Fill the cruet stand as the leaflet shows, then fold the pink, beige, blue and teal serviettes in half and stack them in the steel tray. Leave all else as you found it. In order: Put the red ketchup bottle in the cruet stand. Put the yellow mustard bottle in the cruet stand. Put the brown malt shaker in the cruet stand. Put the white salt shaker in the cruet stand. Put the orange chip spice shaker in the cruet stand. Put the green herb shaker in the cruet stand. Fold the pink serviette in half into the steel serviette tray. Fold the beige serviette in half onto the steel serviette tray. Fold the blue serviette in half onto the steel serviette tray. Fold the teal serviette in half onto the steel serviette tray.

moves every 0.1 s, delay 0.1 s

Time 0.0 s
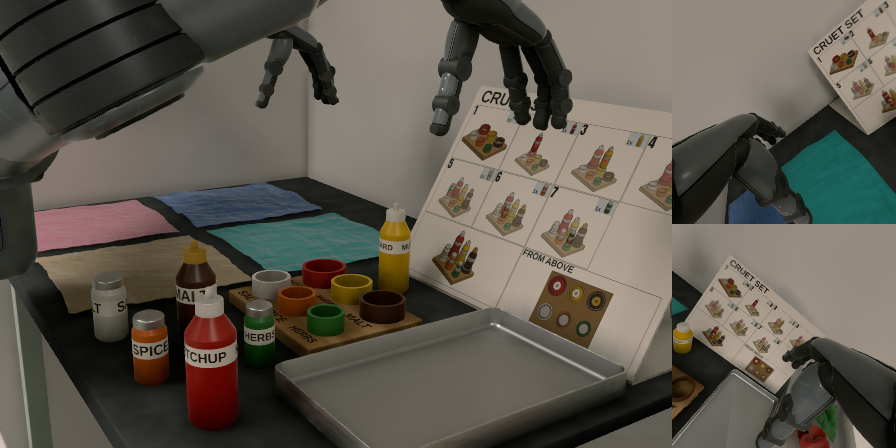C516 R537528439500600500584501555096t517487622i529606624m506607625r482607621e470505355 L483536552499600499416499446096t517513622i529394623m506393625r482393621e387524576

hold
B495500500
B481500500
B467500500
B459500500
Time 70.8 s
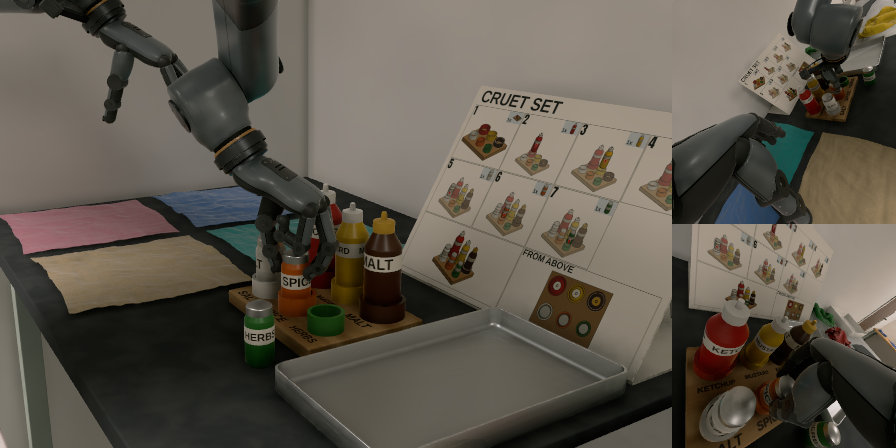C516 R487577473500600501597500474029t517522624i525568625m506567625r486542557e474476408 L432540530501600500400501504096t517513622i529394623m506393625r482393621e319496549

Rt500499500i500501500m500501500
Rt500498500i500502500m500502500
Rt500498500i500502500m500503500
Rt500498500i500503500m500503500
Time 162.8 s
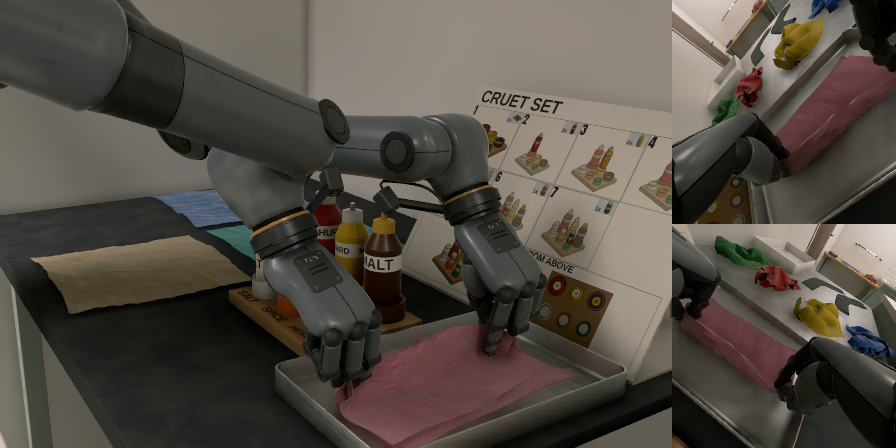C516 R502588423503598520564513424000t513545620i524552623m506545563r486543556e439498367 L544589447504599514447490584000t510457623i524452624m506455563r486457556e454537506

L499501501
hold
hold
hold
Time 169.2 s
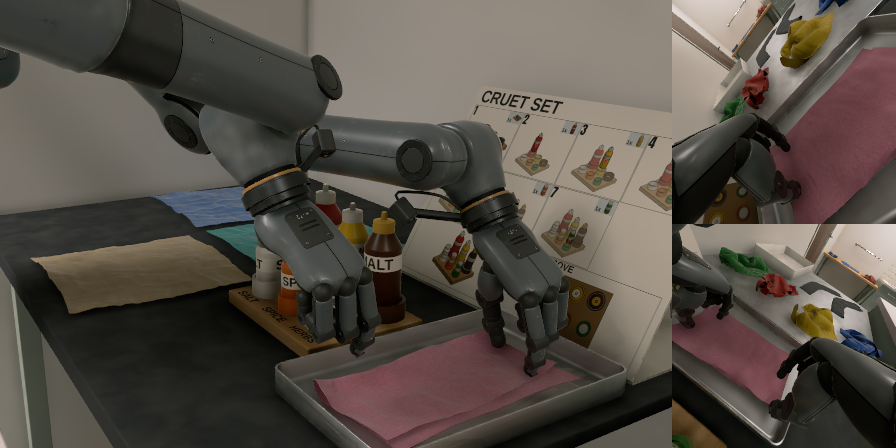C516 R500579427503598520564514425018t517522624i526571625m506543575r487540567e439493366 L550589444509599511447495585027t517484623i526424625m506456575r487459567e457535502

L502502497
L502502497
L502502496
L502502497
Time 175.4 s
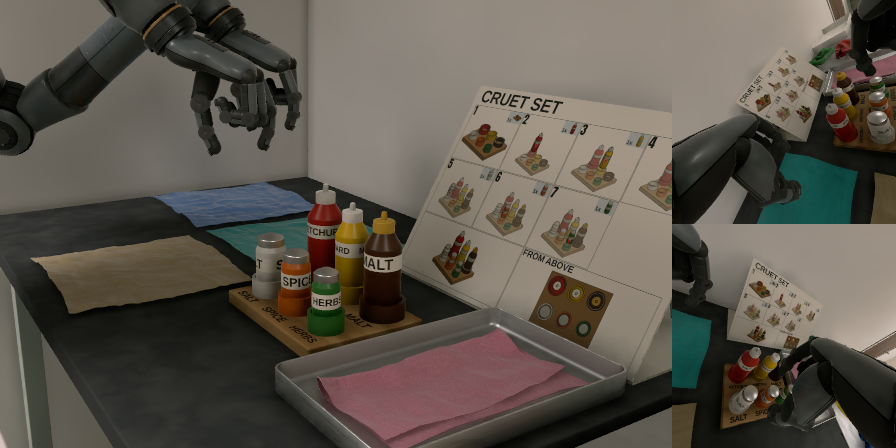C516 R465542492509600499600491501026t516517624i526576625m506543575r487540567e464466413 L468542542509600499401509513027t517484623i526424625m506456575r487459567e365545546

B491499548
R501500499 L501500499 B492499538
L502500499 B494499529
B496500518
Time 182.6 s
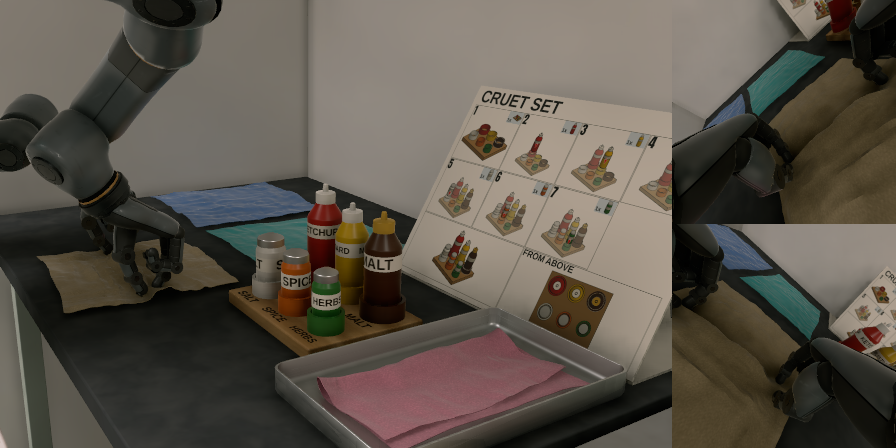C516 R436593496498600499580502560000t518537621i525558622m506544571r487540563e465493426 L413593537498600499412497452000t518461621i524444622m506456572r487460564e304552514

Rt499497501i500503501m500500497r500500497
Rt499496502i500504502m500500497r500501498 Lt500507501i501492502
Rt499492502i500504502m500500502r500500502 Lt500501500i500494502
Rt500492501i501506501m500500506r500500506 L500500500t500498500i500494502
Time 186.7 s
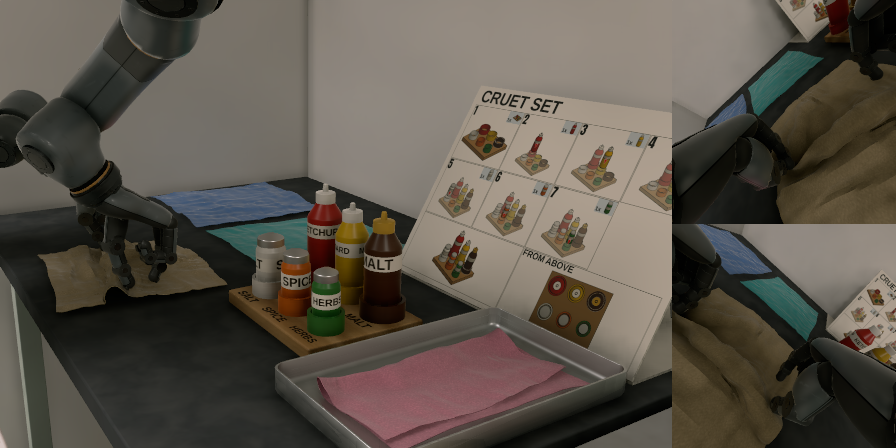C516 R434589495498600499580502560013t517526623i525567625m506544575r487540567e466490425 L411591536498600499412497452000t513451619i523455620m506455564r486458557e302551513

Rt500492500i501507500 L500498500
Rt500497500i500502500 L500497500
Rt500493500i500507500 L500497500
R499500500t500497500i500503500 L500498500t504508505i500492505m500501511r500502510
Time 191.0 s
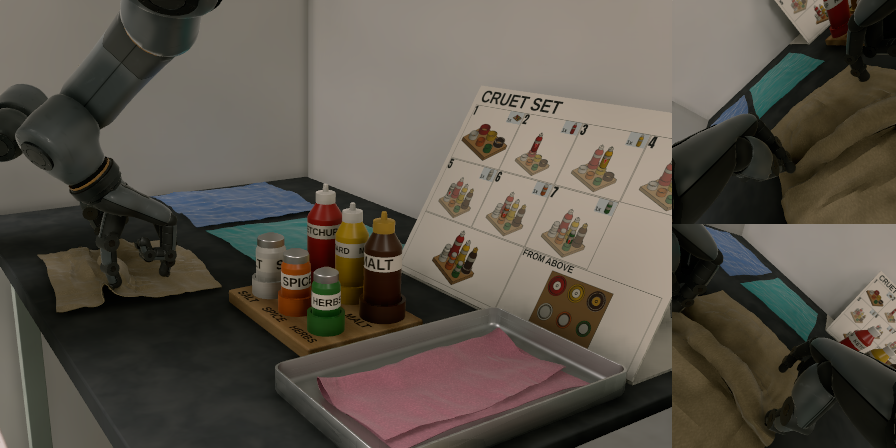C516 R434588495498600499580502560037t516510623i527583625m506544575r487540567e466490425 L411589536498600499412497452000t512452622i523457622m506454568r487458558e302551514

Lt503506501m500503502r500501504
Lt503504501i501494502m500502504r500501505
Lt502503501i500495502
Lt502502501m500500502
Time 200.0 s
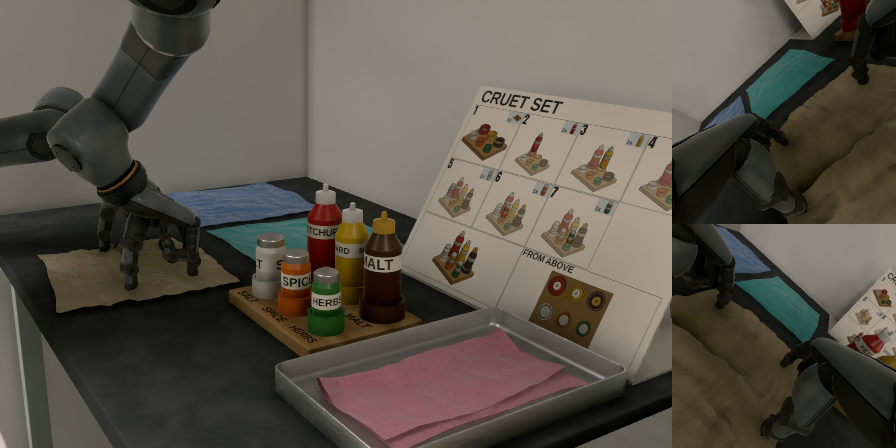C516 R440590499497600498580504560052t517500623i528593625m506544575r487540567e466490426 L422591542495600496412494452049t516500624i527413626m506456575r487460567e315554519

R496501498 L506503505t500494501i500499500m500500499r500500499
R498501498 L506503505m500500497r500500497
R498501498500500499500 L506503505t500497500
R498502499 L506503505m500500497r500500497
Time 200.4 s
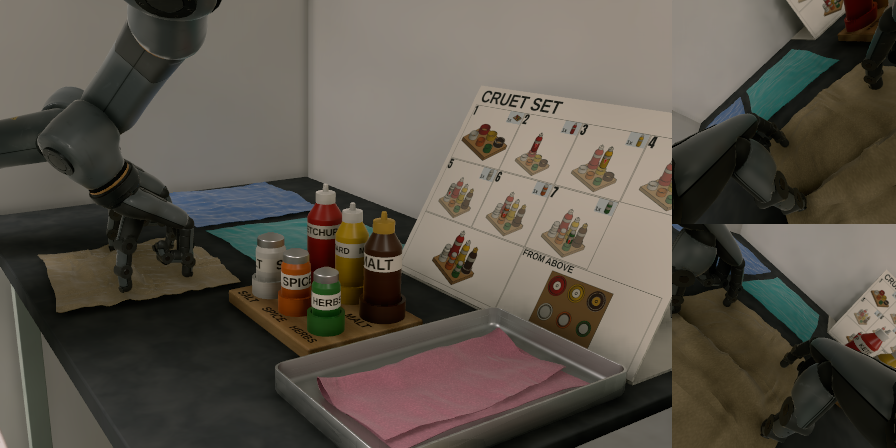C516 R439591498498600499580502560052t517500623i528593625m506544575r487540567e465491426 L425591543495600496412494452042t517495625i527417626m506456572r487460564e318555520

R498502500 L505503504t500500499r500499499
R499501500 L504503503t500498499i500495499
Lt500498500m500500501r500500501
Lt500497500i500497499
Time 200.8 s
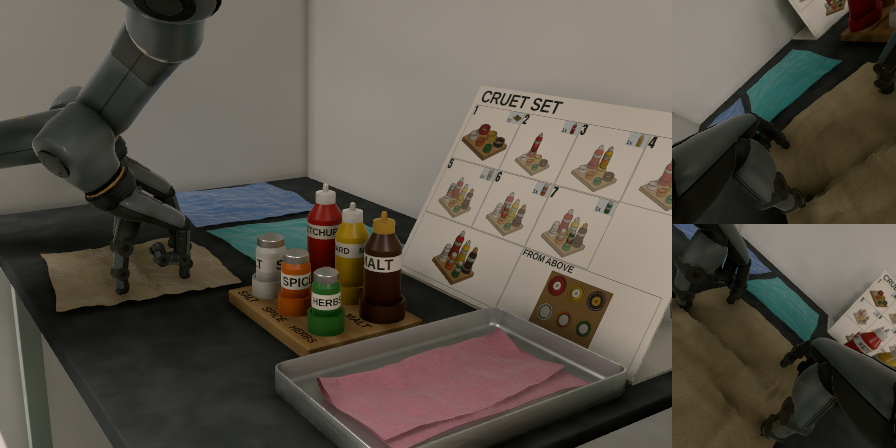C516 R438591498499600499580502560052t517500623i528593625m506544575r487540567e465491426 L426592544495600496412493452040t517494624i527419625m506456571r487459563e320555521

L500503501t500496500i500498500r500500501
Lm500500501r500500501
Lt500502500i501494500m500500503r500500503
Lt500509500i501486500
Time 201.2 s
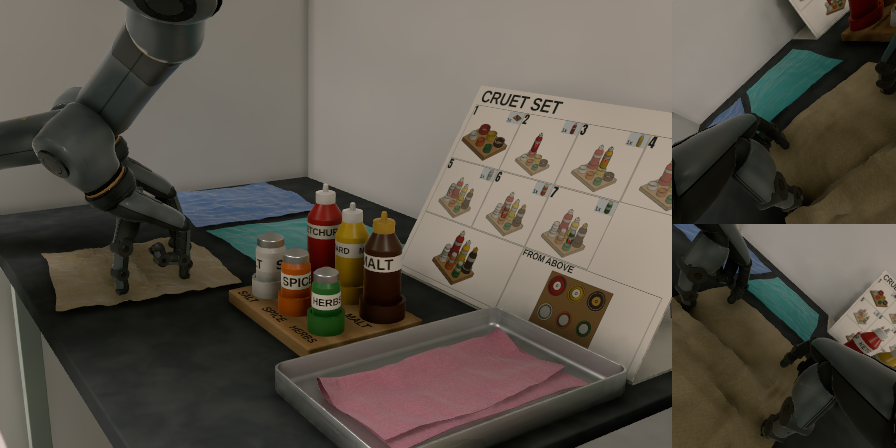C516 R438591498499600499580502560052t517500623i528593625m506544575r487540567e465491426 L426592544495600496412494452037t517491624i527419625m506456573r487460565e320555521

Li502483500
Li502482499
Li501485498
Lt500502500i501488498
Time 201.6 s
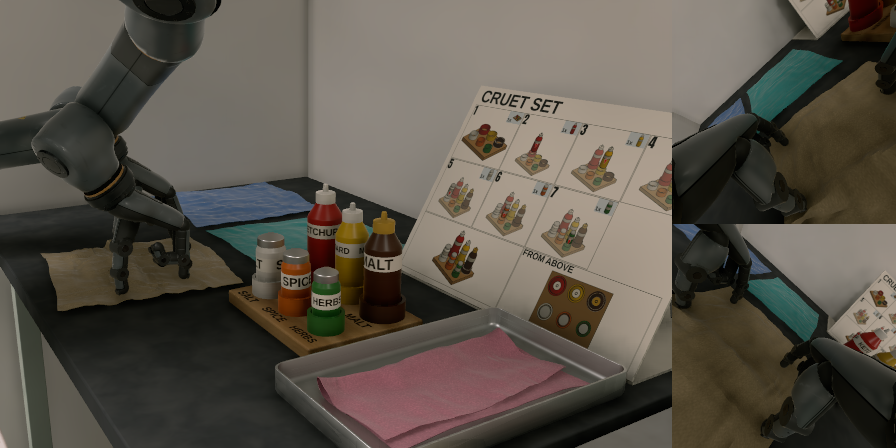C516 R438591498499600499580502560052t517500623i528593625m506544575r487540567e465491426 L426592544495600496412494452052t517499624i528406625m506456575r487460567e319555521

hold
Li500496499
Li500499500
Li500501500
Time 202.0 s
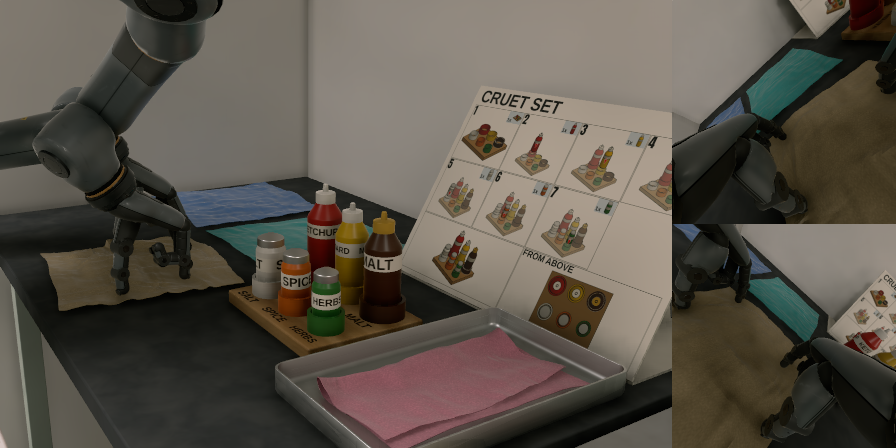C516 R438591498499600499580502560052t517500623i528593625m506544575r487540567e465491426 L426592545494600496413493452056t517500624i529399624m506456575r487460567e320555521

Li500503500
L498499500501500500500i500504500
L497496499t500502500i500505501
L495493497501500499500i500505501
R499500501 L493492496501500498500t500500499
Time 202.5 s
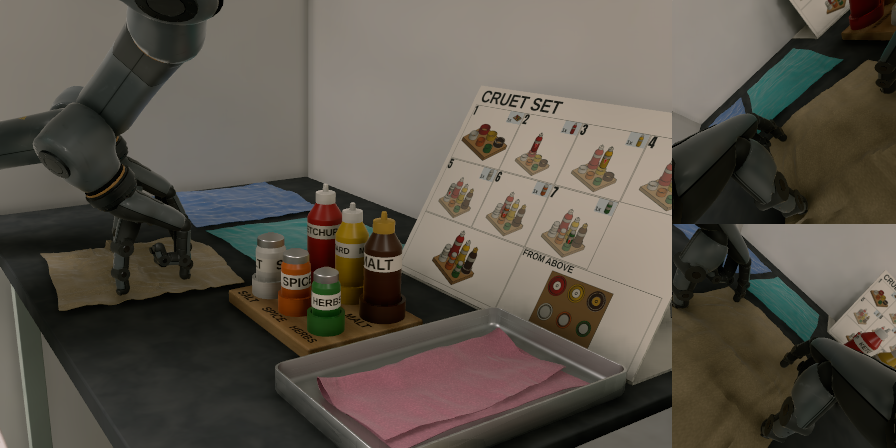C516 R438591498499600499580502560052t517500623i528593625m506544575r487540567e465491426 L426591544494600497413494452055t517501624i528404624m506456575r487460567e318555520

R499500502 L491493495501500498500t500499500
R499500502 L489497495501500498500i500501500
R500500502 L488499495
R500500502500500501500 L489501495501500499500
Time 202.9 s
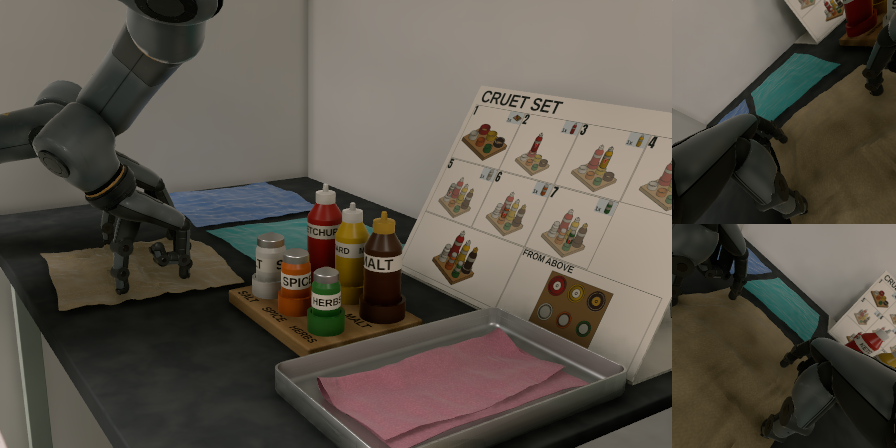C516 R438591499499600499580502560052t517500623i528593625m506544575r487540567e465492427 L421589542497600499412497452053t517501624i528407625m506456575r487460567e313554518

R500502502 L492506496
R500504501 L495509497500501499500
R500504500 L498508498
R500503500 L499505500500500500500
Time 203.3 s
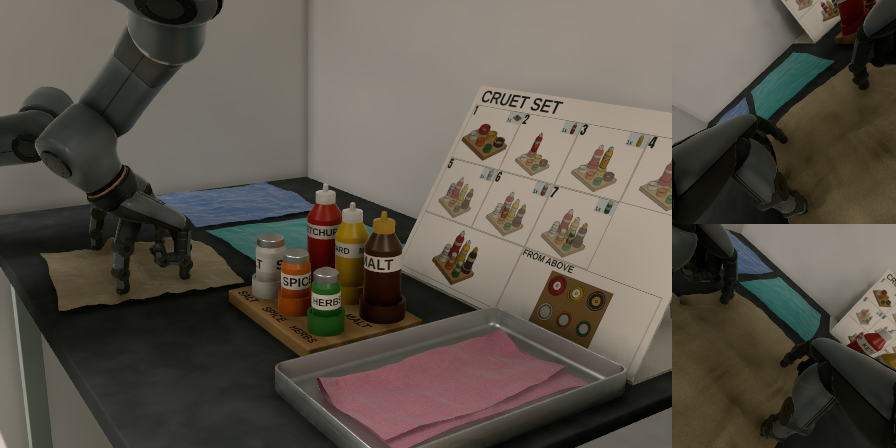C516 R438592499498600499580503560052t517500623i528593625m506544575r487540567e465492427 L418592541499600499412499452053t517501624i528407625m506456575r487460567e309553516

R500502500 L500504500
R500502499 L500504500
hold
hold
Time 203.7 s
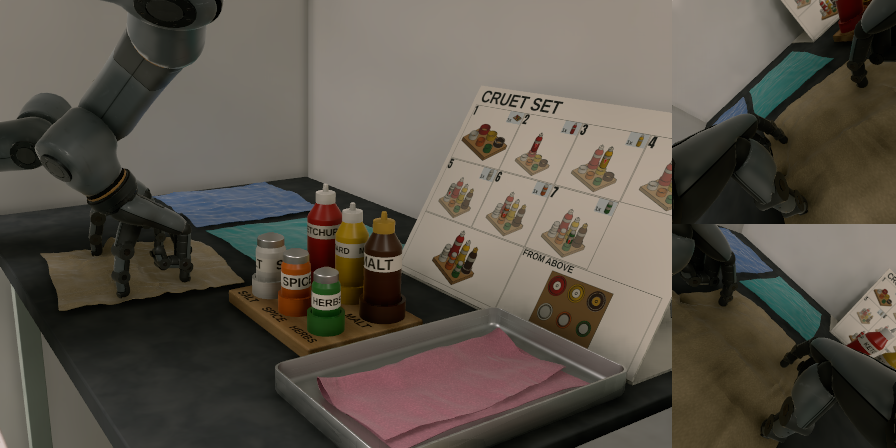C516 R438593499498600499580502560053t517500623i528594625m506544575r487540567e465493427 L418592541499600500412499452053t517501624i528407625m506456575r487460567e309553516

Ri500499500
hold
Rt500502500i500497500 Lt500498500i500502500
Rt500505501i499495501 L499502499t500495501i500506501r500500499
R499502499t500510501i499489501m500500497r500500498 Lt500488501i499513501m500500497r500500497
R498502498t501517500i499482500r500500497 L498502499t500480500i498522500
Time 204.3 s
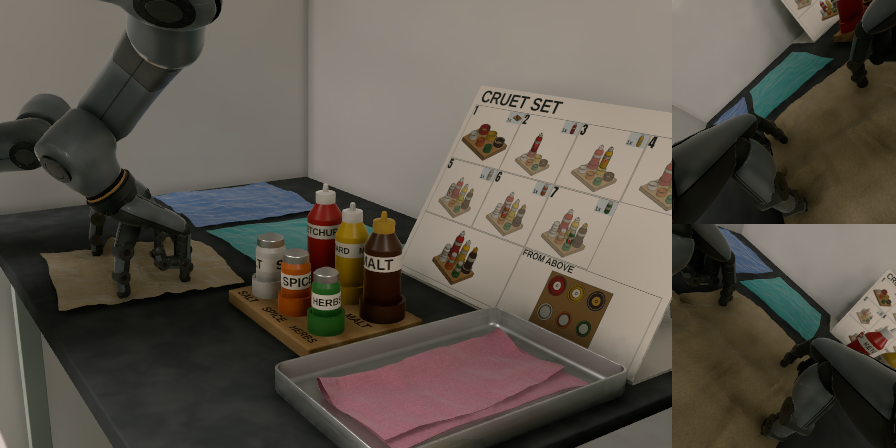C516 R438593499498600500580502560049t517503624i528593625m506544575r487540567e465493427 L418592541500600500412499452050t517498624i528408625m506456575r487460566e309553516

R497502497t501522499i498475499m500500497 L497502498t501475499i498528498m500500497r500500497
R497502497t501523497i498473497m500500497r500500497 L496503498t501478497i498525496m500500497r500500497
R497503497t501516497m500500497 Lt501484496i498518495m500500497
R497503498t500503499i500494499m500500499r500500499 L499503500t501494498i500502499m500500499r500500499
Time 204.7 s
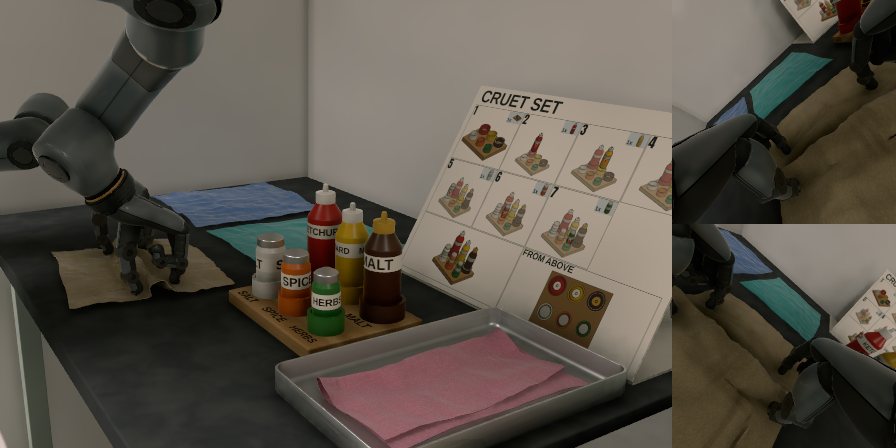C516 R437593499498600500580502560013t518527623i526569624m506544570r487540563e465493427 L417592540499600499412499452013t517476623i525437623m506456570r487460562e308553515

R498501499t500493501i501505501m500500503r500500503 L499502500t500504500i501492502m500500503r500500503
R498501498t499482502i501515502m500500505r500500504 L498501499t499517502i502481504m500500505r500500505
R498501498t499491502i501508502r500500504 L497501498t499510502i501490503
R498502499t499487501i501514502 Lt499514501i501485502
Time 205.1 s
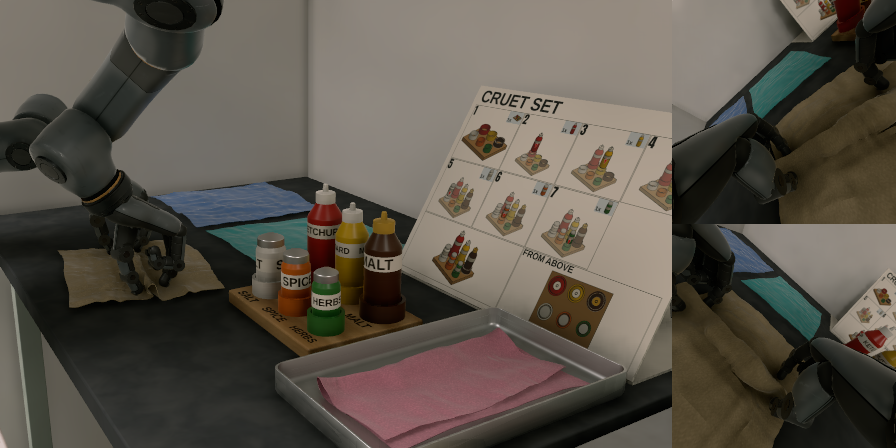C516 R436593498498600499580502560021t517520623i526570624m506544573r487540565e465493427 L417592540499600499412499452019t517479623i525432624m506456573r487460565e307553515

R500502500t500498500i501508501m500500501 L500502500t500502500i501491501m500500501
R500502500t500497500i501512501 L500503500t500504500i501486501
Rt500502500i501509501 L500503500t500498500i501489501
R500503500499500500500i501509501 L499503499t500499500i501488501
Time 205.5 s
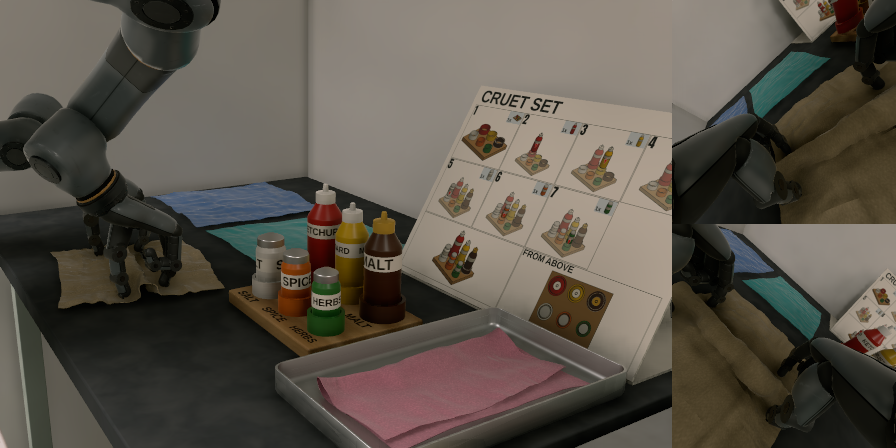C516 R435593497498600499580502560029t517514624i526575625m506544575r487540567e465493427 L416592539499600500412499452028t517486623i526425625m506456575r487460567e306552515

R500503500t500504500i500503501 L499503500499500501500t500498500i500495501
R500503500t500505499i500497499r500500499 L500503500t500495500i499504500m500500499r500500499
R500503500t500510498i499490498m500500498r500500498 L500503500t500497500i500502500m500500501r500501500
R499503499t501516497i499483496m500500497r500500497 L499503499t500496499i499505499m500501500r500501500
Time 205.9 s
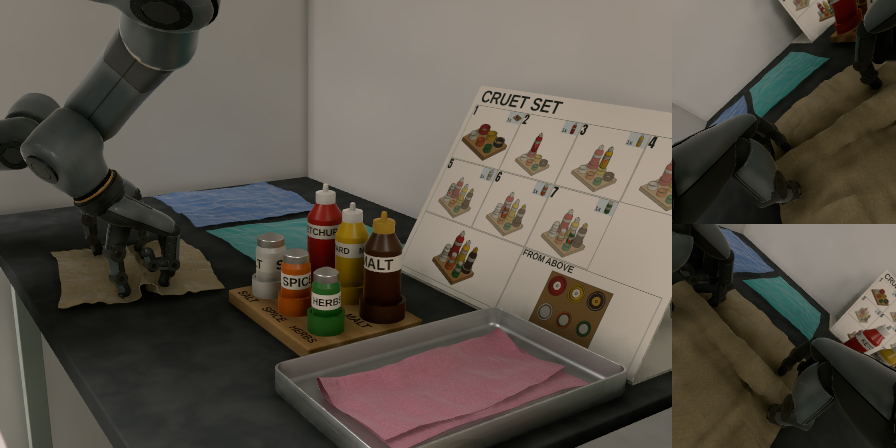C516 R435593497499600499580502560025t517518623i526575625m506544575r487540566e465494427 L415592539499600499412499452025t517482624i526424625m506456574r487460566e306552514

R497502498499500501500t502521495i498477494r500500497 L497503498t501490499i499511498m500500498r500500498
Rt502519495i498478494m500500497r500500497 Lt500497500i500504500m500500499r500499500
R498500499t501513497m500500497r500500497 L497503498t500496500i499507499m500500499r500499499
R498500499t500503500i500497500m500500497r500500497 L497503499t501487497i499515496m500500498r500500498
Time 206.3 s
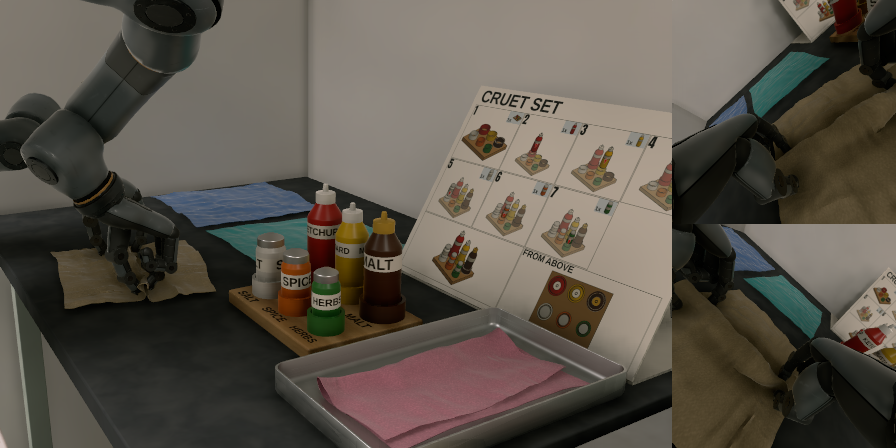C516 R434593497498600498580503560000t518538619i524553619m506544571r487540563e465494427 L415592539499600499412499452017t517476623i526428625m506456574r487460566e305552514

Rt500500501i500501502m500500497r500500497 L497503499t502477493i498525492m500500497r500500497
R499500499t499497502i500502503m500500497r500500497 Lt502479494i498523493m500500497r500500497
Rt499496502i500503502m500500497 Lt500490498i499510498m500500497r500500497
Ri500502502m500500497r500501499 Lt500498501i500501501m500500497r500500497
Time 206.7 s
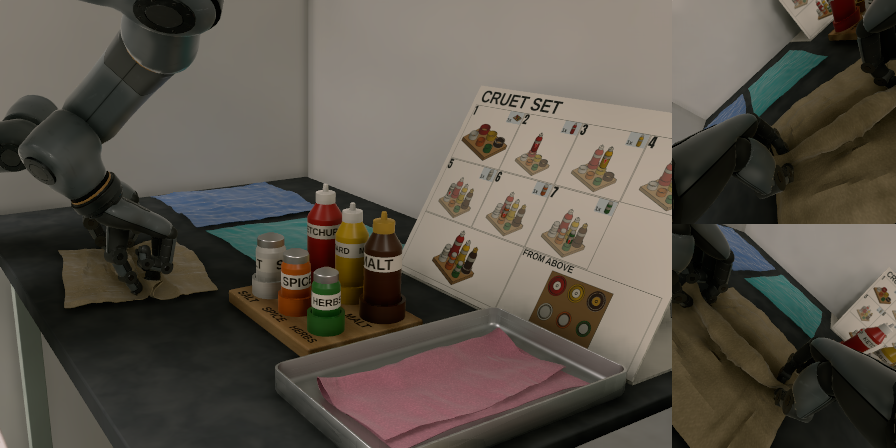C516 R433593496498600498580503560000t518537621i524555622m506544567r487540559e465494427 L414593538498600499412498452000t518461619i524446620m506456571r487459562e305552514

R501501500t500498501i500503501m500500499r500502500 Lt500501501i500499501m500500497r500500497
Rt500498501i500503501m500500502r500501502 L500500500t500502501i500498501m500500497r500500497
Rt500498501m500500504r500500503 Lt499503502i500497502m500500497r500499498
Rm500500504r500499503 Lt499504502i500496502m500499498
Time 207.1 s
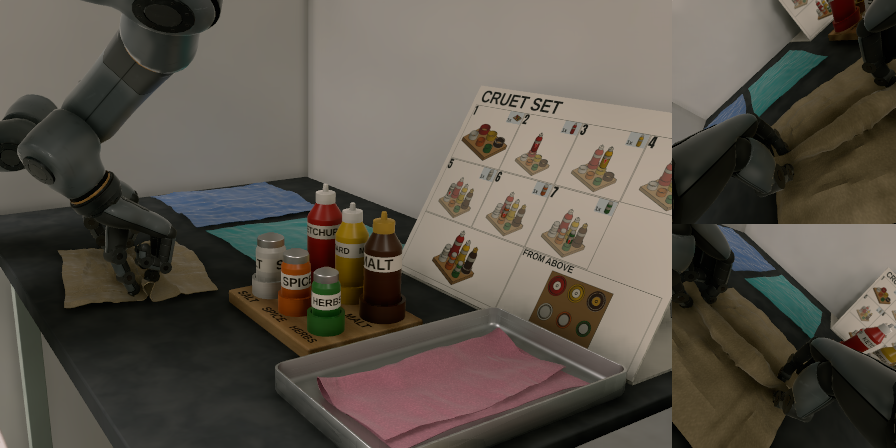C516 R433593496498600498580503560000t517535622i524556623m506544567r487542559e465494427 L414593538498600499412498452000t518462621i524445622m506456567r487459559e305552514

Rt499497501i500503502m500500503r500499503 Lt499504502m500500501r500499501
Rm500500503r500500503 Lm500500503r500500502
Li500497501m500500504r500500503
Rt500499501m500500502r500500502 Lt499504501m500500503r500501503
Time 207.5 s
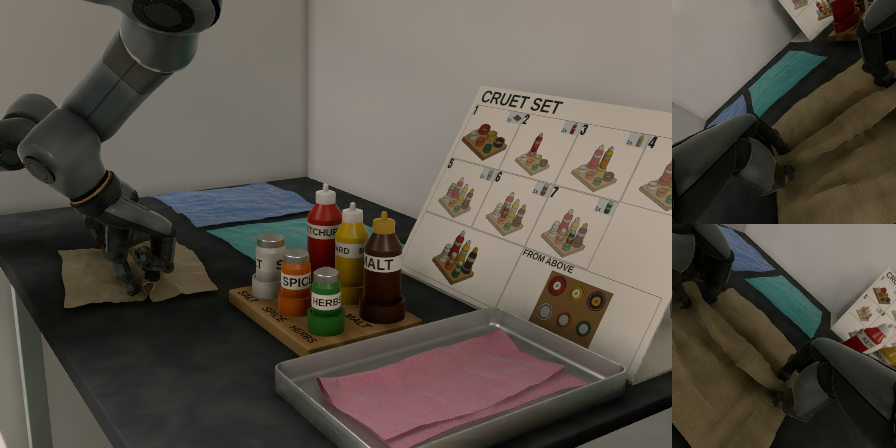C516 R433593496498600499580503560000t517533623i524556624m506544571r487541564e465494427 L414593538499600499412498452000t517463622i524442623m506456568r487459560e305552514

R500501500 L500501500m500500502r500501503
R501500500t500496500i501507501m500500502 L501500500t500507501i501495502m500500503r500501503
R501499500t500496500m500500502r500500502 L501498500t500507501i501494502m500500504r500500504
R501497501t500490500i501512501m500500502 L501497501t500512501i501488502m500500504r500500504
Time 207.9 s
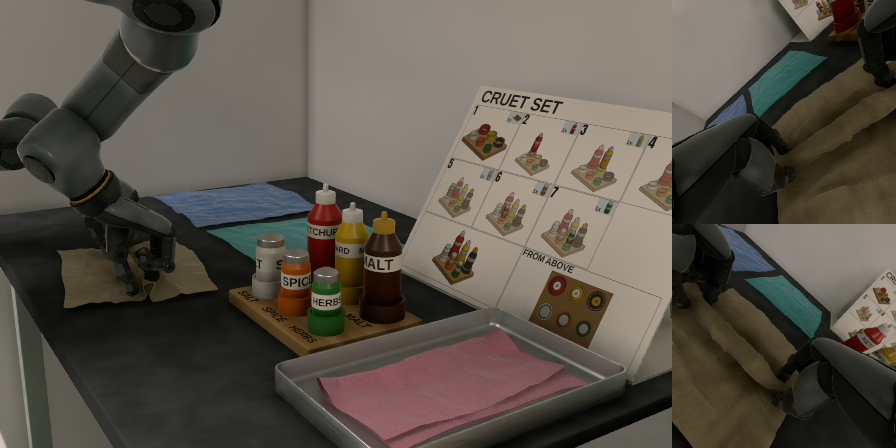C516 R434593496498600498580503560004t517531623i525560624m506544573r487541565e465493427 L414592538498600499412498452004t517468623i525439625m506456572r487460564e305552514

R501497501t500497501i500505501 L502497501t500504500i501495500m500500503
R501498501t500493500i501507500m500500501 L502498501500500501500t500507500i501492500
R502498501t500498500i500502500 L503499501t500501500i500499500
R502499501t500494500i501506500 L504499502t500507500i501494500
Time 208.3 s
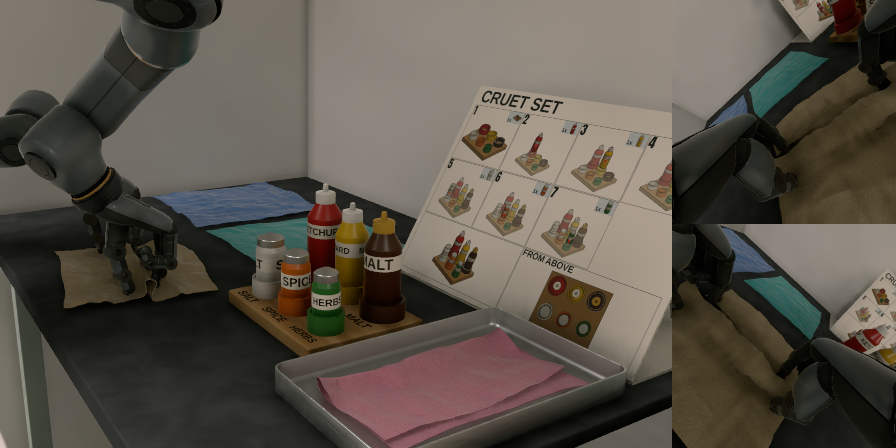C516 R434592497498600498580503560014t517525624i525568625m506544575r487541566e465493427 L415591539498600499412497452015t517475623i526431625m506456575r487460567e306553515

R502500502t500498500i500502500 L503500502t500503500i500498500
R502500502t500496500i500504500 L503500502t500507500i501494500
R502499502 L503500502t500502500i500498500
R502499501500500501500 L503500502t500504500i500496500
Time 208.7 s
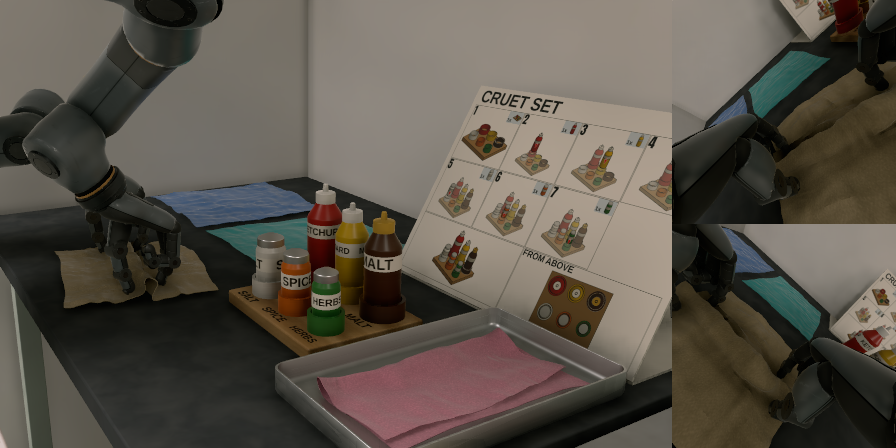C516 R435591497498600498580503560020t517521624i526572625m506544575r487541566e465492427 L416591539497600499412497452023t517481624i526427625m506456575r487460567e308553515

R502500501 L503500502
R502500502 L503500502499500501500t500503500
R501500502 L503500502i500498500
R501500501 L504500502i500499500
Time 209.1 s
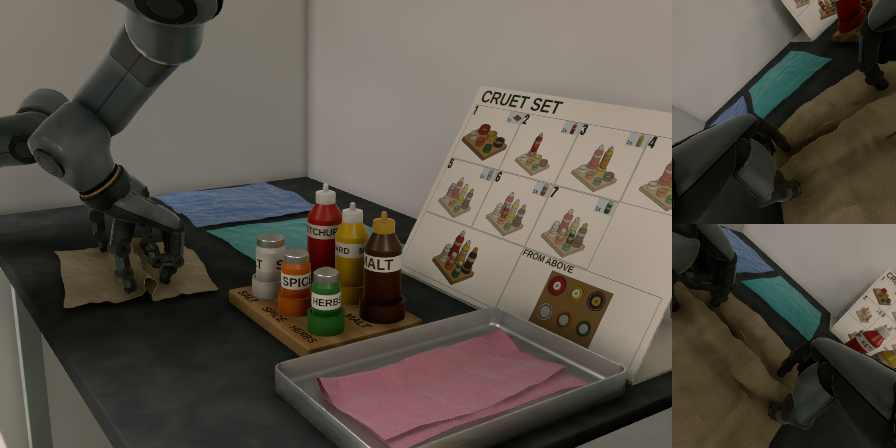C516 R436591498497600498580504560022t517520624i526573625m506544575r487541566e465492427 L418591540496600498412496452027t517484624i526424625m506456575r487460567e310553516

R502501501499500500500 L504500502t500501500i500499500
R502501501 L503500501
R501501501 L502501501
R501502500 L501503501
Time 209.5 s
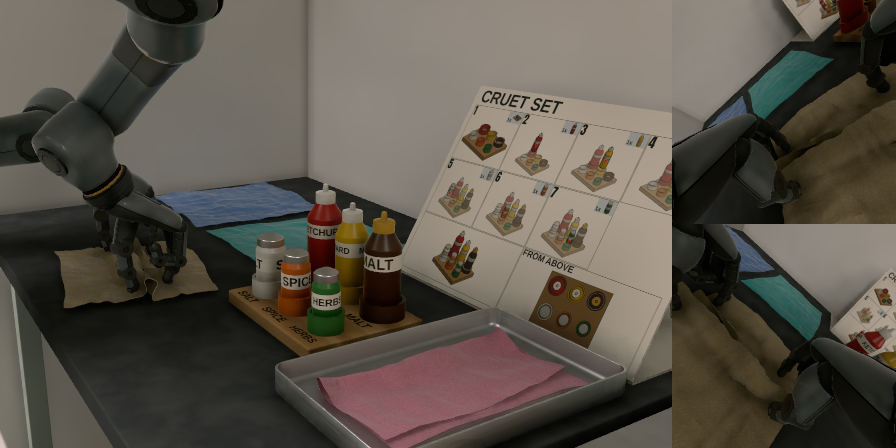C516 R437592498497600497580504560022t517520624i526573625m506544575r487541566e465492427 L419591541496600498412496452028t517485624i526423625m506456575r487460567e311554517

R500503500 L500503501
R500503500 L500502500
R500502500 L500503500
R500502500 Li500499500
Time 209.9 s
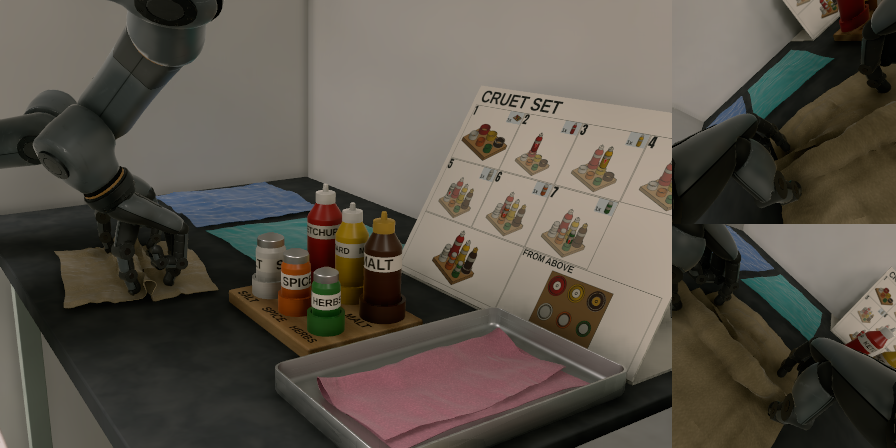C516 R437592498497600498580504560022t517520624i526573625m506544575r487541566e465492427 L419592541497600498412497452028t517485624i526423625m506456575r487460567e311554517

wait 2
L500502500t500502500i500496500
Ri500501500 L501502501t500503500i500495500
Lt500504500i501493500
L502502501t500502500
L503502502t500503500i501490501
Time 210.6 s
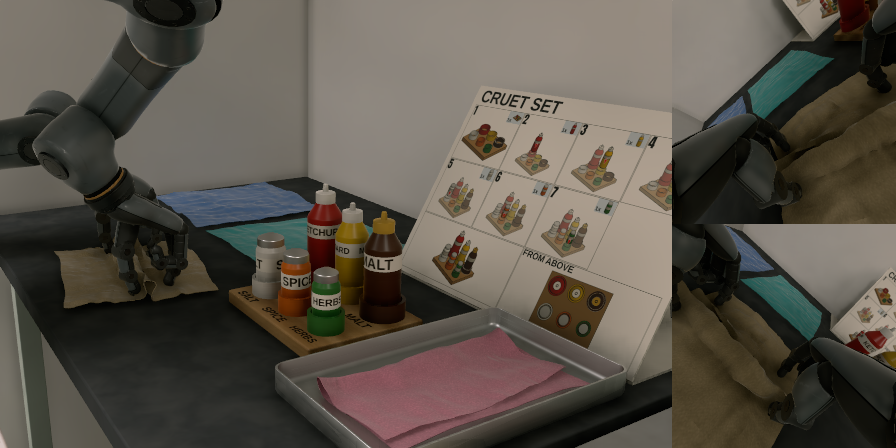C516 R437592498497600498580503560022t517520624i526573625m506544575r487541566e465493427 L419592541497600498412496452032t517488624i526423624m506456575r487460567e311554517

Lt500501500
L502502502t500504500i501488500
L502502501i501488500
L502502501i501489500
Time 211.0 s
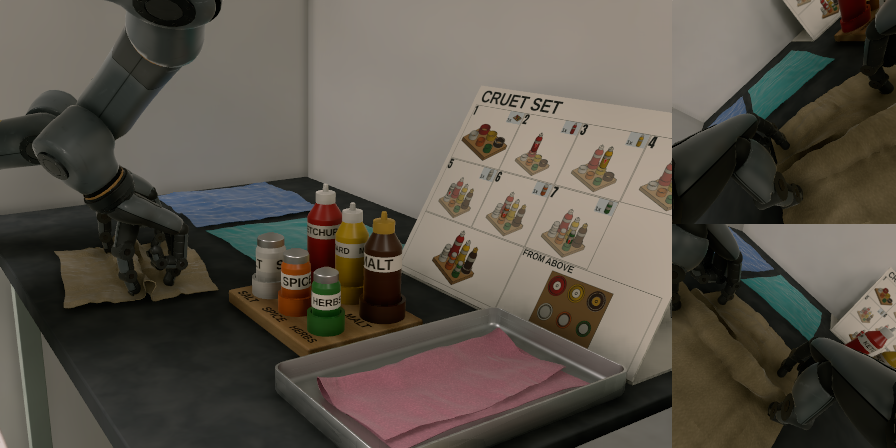C516 R437592498497600498580503560022t517520624i526573625m506544575r487541566e465493427 L420592542497600498412497452037t517490624i527417625m506456575r487460567e312554517

Li501492500
hold
Ri500501501
Li500497499
Li500498499
Li500499499
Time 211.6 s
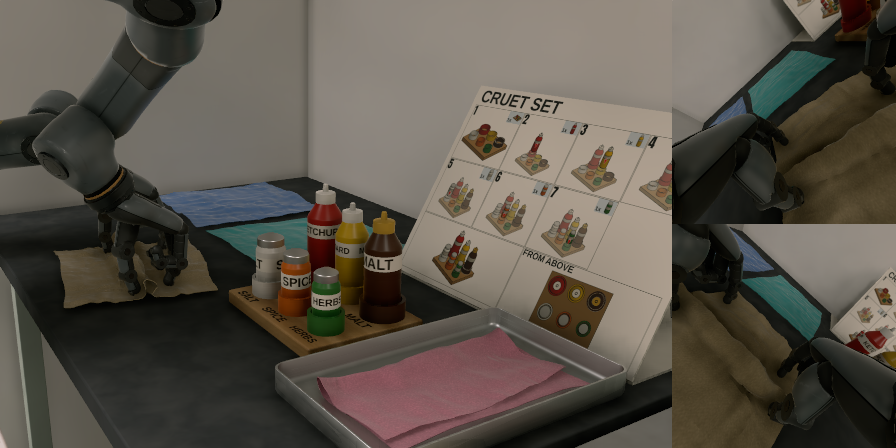C516 R437592499497600498580503560022t517520624i526572625m506544575r487541566e465493427 L421592542497600498412496452042t516492624i527411624m506456575r487460567e312554517

Ri500502500 Lt501498500i500502500
L500502500t501499500i500503500
L499502499t501490500i499512501m500500498r500500498
L497502499t501481499i498522499m500500497r500500497
L497502498t501474496i498529496
Ri500503500 L496502498t501478496i498526495m500500497r500500497
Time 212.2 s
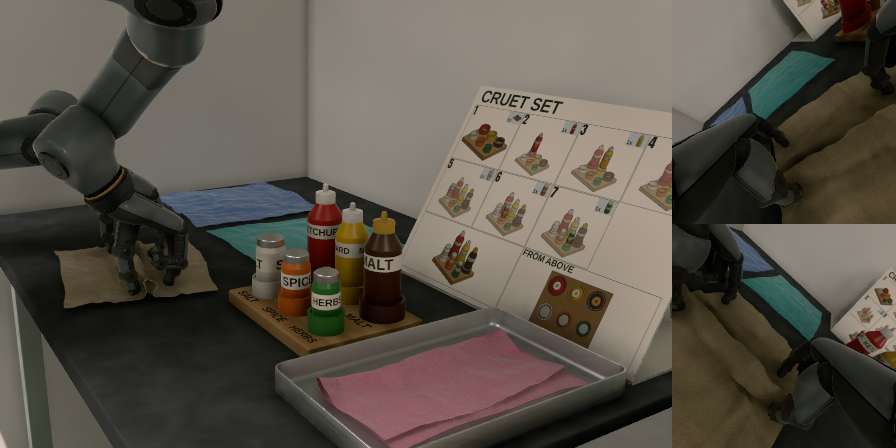C516 R437592499497600498580504560022t517520624i526573625m506544575r487541566e465493427 L420592542497600498412497452023t518479623i526424625m506456573r487460565e312554517

Lt501485496i499516496m500500497r500500497
L498500499t500495500i500504500m500500497r500500497
L498500499t499501501i500498501
L498500499t499508503i501493503m500500501r500500501
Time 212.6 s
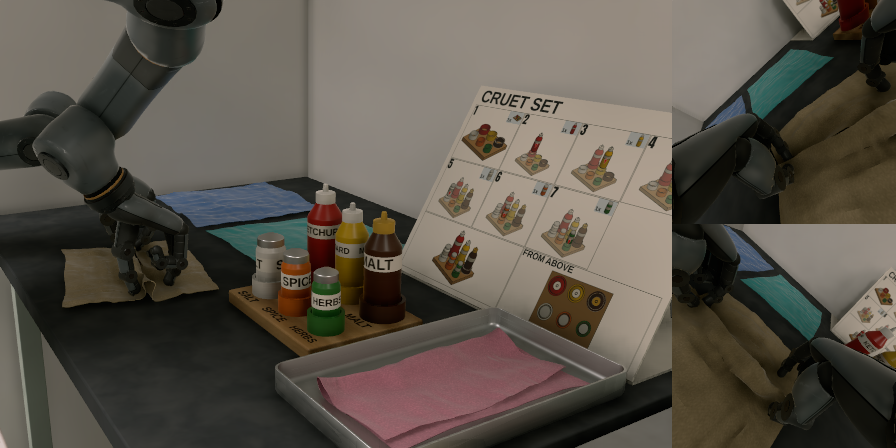C516 R437592499497600498580504560022t517520624i526573625m506544575r487541566e465493427 L419593541497600498412496452000t518462620i524444621m506456569r487460561e311554517

L498500499t499512503i501490503m500500504r500500504
L498500499t499516502i501486503m500500506r500500506
Li501488502
Li501489501
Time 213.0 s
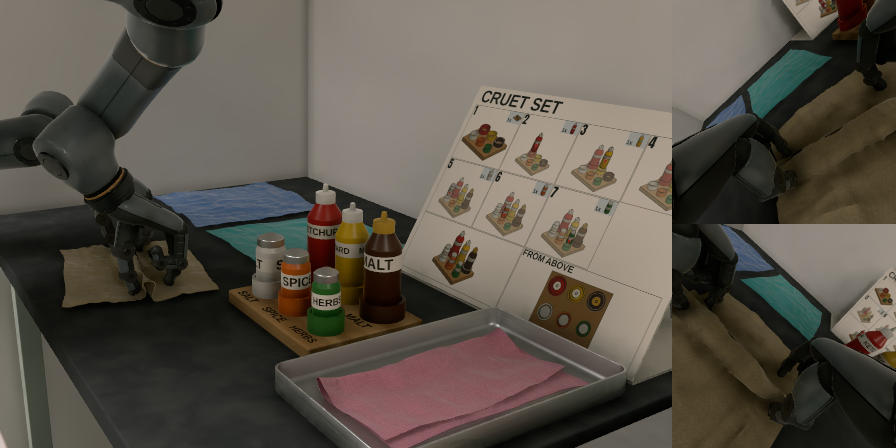C516 R437592498497600498580504560023t517520624i526573625m506544575r487541566e465493427 L418592540497600498412496452014t517476623i525433624m506456574r487460566e310553516

Ri500502501 L500501500i501491501
Li501492501
hold
hold
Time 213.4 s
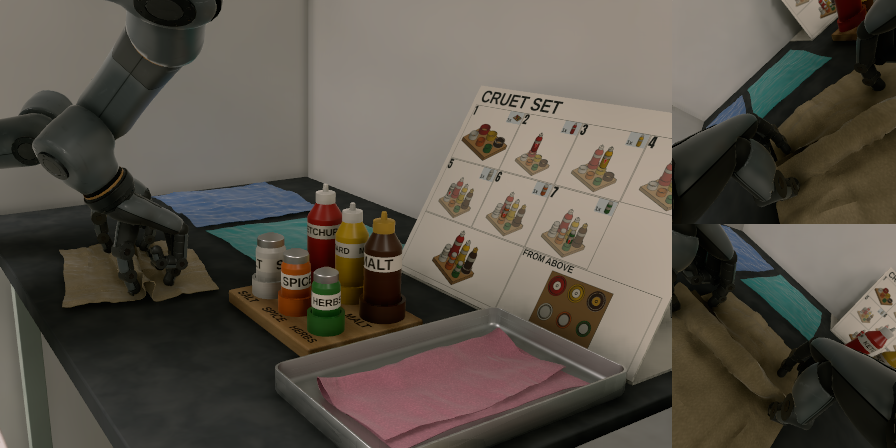C516 R437592498497600498580503560022t517520624i526573625m506544575r487541566e465493427 L418592540497600498412496452023t517480623i526426625m506456575r487460567e310553516

R499502500t500501500i500499500 Li500498500
Rt501506499i500494499m500500499r500500499 Lt501493499i500506499m500500499r500500499
R499502499t501512498i499487497m500500497r500500497 Lt501486498i499512498m500500497r500500497
R498501499t501518496i498481495 Lt502482496i499517496
R498501498t501515496i499483495m500500497r500500497 Lt501485497i499516496m500500497r500500497
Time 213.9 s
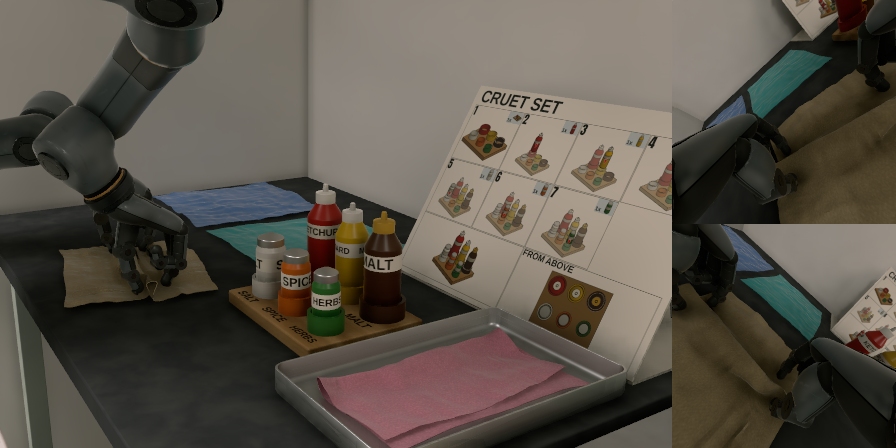C516 R436593498497600498580504560006t518531622i525562623m506544572r487541564e465493427 L418592540497600498412496452005t518468621i525437623m506456573r487460564e310554516

R498500499t501512497i499489497m500500497r500500497 Lt499507502i500495502m500500502r500500502
R499500499m500500497 Lt499510503i501491503
R499500499t500506499i499496499m500500497r500500497 Lt499502501i500500501m500500501r500500501
Rt500507499i499494499m500500497 Lt501488497i499511497m500500497r500500497
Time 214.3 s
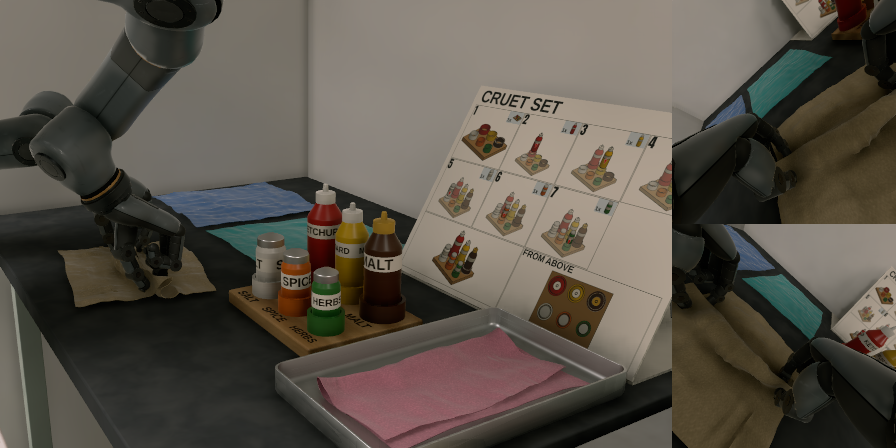C516 R436593498497600497580504560000t518539620i524554621m506544569r487541561e465493427 L418592540497600498412496452008t517471623i525437624m506456574r487460566e310553516

R499500499t500507498m500500497r500501497 Lr500500497
Rt501508498i499492498m500500497 Lt499501502i500496502m500500502r500500502
R499500499t501510497i499491496m500500497r500501498 Lt499506503i500493503
R499500499i499491496r500501498 Lt500498500i500502500m500500501r500500501
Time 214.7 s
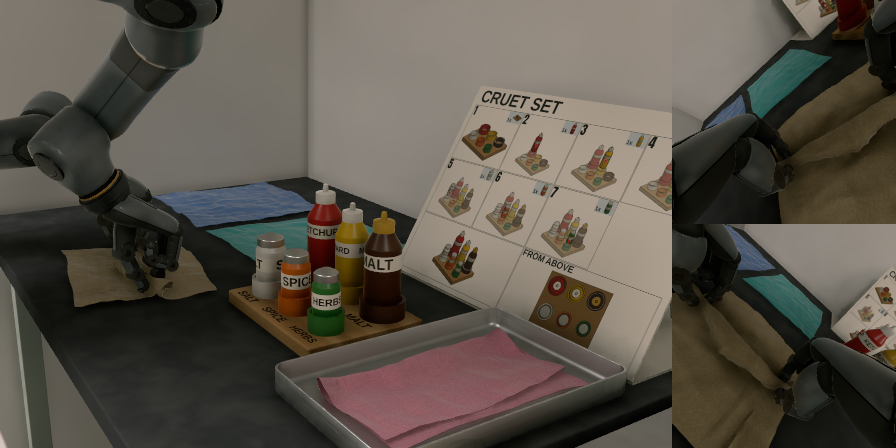C516 R435593497497600497580504560000t517539621i524553622m506544565r487542558e465493427 L418592540497600498412496452000t517465623i525441623m506456574r487460566e310553516

R499500499t501511497i499490496m500501498 Lt502486495i499513495m500500497r500500497
R499500499r500501499 Lt502484495i499515495r500500497
R499500499 Lm500500497r500500497
R499500499501500500500t502511496i499488495 L501500500501500499500m500500497r500500497
